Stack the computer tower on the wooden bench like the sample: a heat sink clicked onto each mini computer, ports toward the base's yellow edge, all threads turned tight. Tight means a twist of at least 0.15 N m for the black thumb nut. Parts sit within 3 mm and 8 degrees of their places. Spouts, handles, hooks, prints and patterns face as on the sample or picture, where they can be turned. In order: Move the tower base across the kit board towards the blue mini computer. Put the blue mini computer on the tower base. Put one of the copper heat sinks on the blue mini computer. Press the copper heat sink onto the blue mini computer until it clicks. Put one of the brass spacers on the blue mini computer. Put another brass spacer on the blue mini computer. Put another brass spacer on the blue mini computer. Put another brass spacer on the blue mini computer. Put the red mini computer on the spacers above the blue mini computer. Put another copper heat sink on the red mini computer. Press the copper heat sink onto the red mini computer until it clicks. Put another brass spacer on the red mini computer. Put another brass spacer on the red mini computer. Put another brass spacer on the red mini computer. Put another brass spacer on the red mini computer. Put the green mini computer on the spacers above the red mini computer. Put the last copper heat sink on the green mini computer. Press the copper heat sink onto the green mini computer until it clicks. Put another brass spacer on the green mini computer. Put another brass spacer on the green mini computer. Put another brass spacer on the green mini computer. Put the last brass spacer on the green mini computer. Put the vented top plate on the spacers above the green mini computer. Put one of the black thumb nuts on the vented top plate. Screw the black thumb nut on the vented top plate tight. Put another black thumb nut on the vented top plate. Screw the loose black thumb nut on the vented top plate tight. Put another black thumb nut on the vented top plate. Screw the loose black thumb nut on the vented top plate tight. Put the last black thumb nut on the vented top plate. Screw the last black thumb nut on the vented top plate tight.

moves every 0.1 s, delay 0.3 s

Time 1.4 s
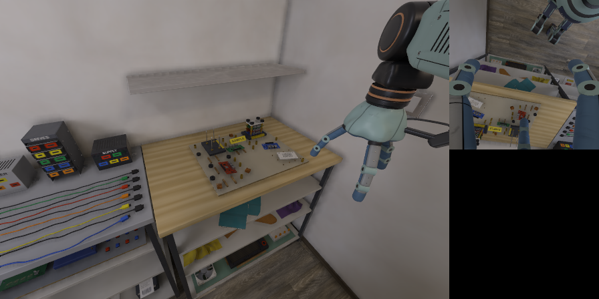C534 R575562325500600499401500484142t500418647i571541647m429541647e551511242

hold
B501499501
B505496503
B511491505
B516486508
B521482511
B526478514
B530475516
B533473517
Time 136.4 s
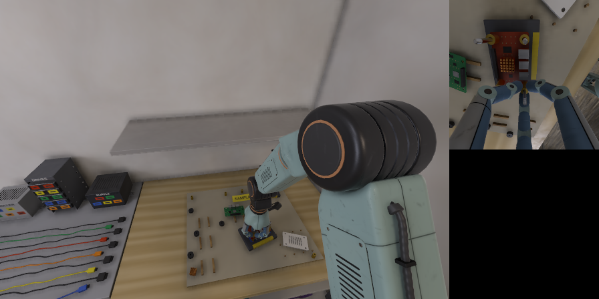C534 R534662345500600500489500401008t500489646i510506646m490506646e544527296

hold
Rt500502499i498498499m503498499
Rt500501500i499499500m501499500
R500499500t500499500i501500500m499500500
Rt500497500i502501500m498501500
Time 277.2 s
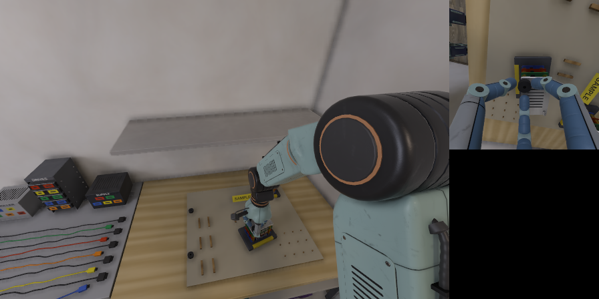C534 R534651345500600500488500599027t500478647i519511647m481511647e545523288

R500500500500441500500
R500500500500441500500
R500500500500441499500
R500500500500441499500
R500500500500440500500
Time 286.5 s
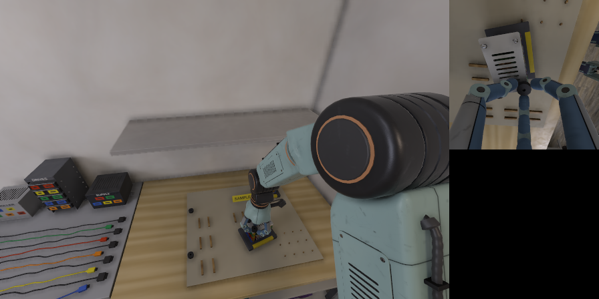C534 R534652345500600500453500412022t500481646i516509646m484510647e545523290

R499500500500559501500t500505497i492498496m509494496
R500500501500560500500t500505498
R500500501500559500500
R500500501500559501500m506492497
R500500501500560501500i491501497
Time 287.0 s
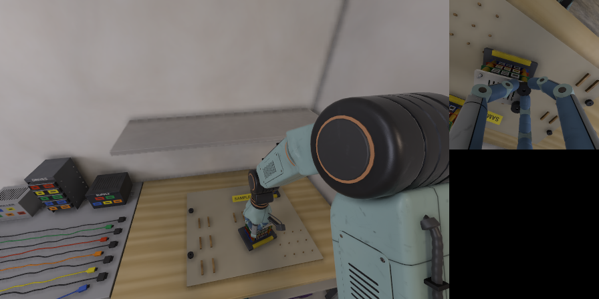C534 R534653345500600500400500504019t500483646i516505646m486511647e545523290

R500500500500560500500m504491497
R500500500500560500500
R500500500500557501500i491502497m502491497
R500500500500543501500m503489497
R500500500500529500500t500504498i492503497m502490497
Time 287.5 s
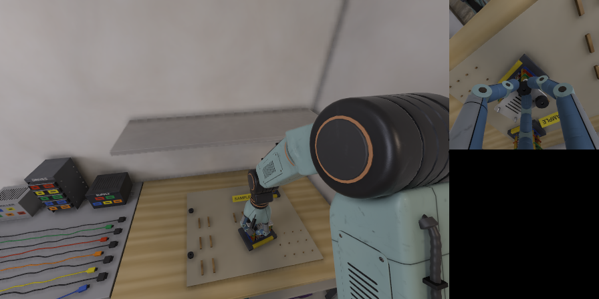C534 R534653345501600500460500592019t500482646i517505646m488512647e545524290

R500500500500521500500i493503498
R500500500500500500500i492503498
hold
hold
Ri493502498
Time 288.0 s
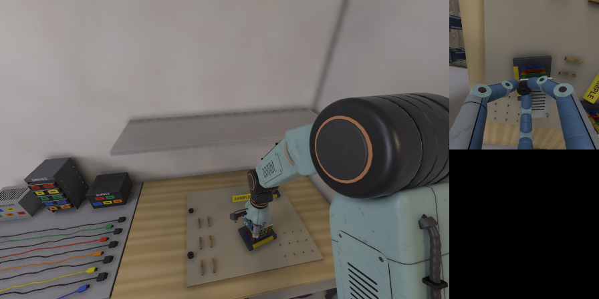C534 R534653345500600500521500598019t500482646i516505646m487512646e545524290

hold
Rt500505498m503490497
R500500500500507500500t500510496i487498495m508486494
R500500500500518500500t501515493i481494490m515482489
R500500500500525500500t501516492i480494489m516481487
R500500500500527500500
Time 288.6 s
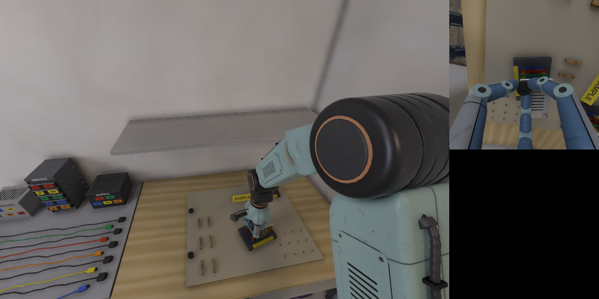C534 R534653345500600500517500598019t500482646i516506646m487512647e545524290

R500500500500526500500i479497490m515480488
R500499500500526500500m514480488
R500499500500527500500i479498490m513479488
R500499500500527501500
R500499500501527501500
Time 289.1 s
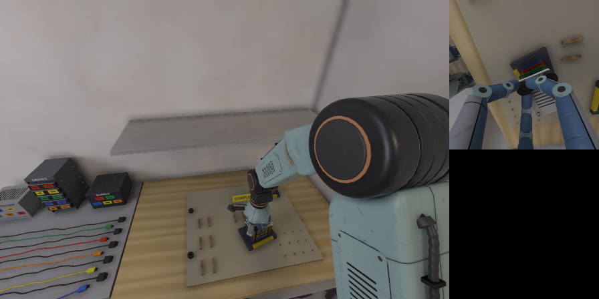C534 R534653345501600500561500579017t500483646i516503645m489512646e545524290

R500499500501526500500t501515493i478499490m513478488
R500499500500527500500
R500500500500526500500
R500500500500522500500t501515492i478501490m512477488
R500499500500515500500
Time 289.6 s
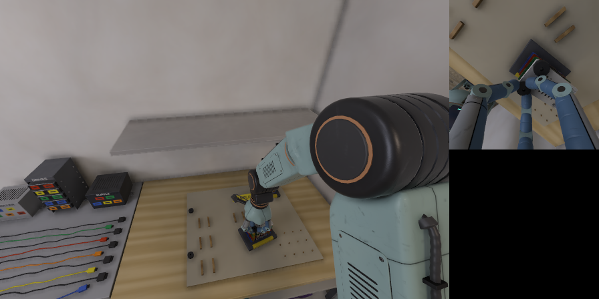C534 R534653345500600500592500540016t500483646i516502645m489512646e545524290

R500500500500497500500t501515492i478502490m511476487
hold
hold
Rt501515492i478502490m512475487
hold
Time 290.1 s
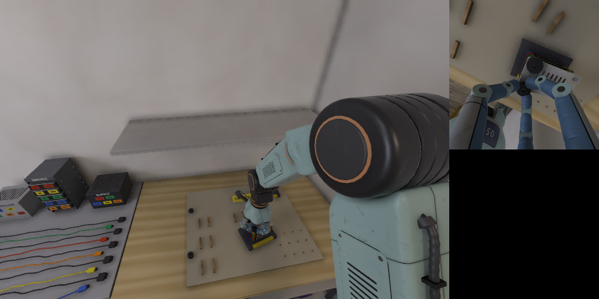C534 R534653345500600500596500527016t500483646i515503645m488511646e545524290

Rt501512495i484498493m512483491
Rt500504498i494500498m504494497
R500499500t500499500i501501500m499500500
R500499500t500497500i502502500m497501500
Rt500497500i502502500m497500500
hold
Rt500500499
R500499500t500497500i504505500m494501500
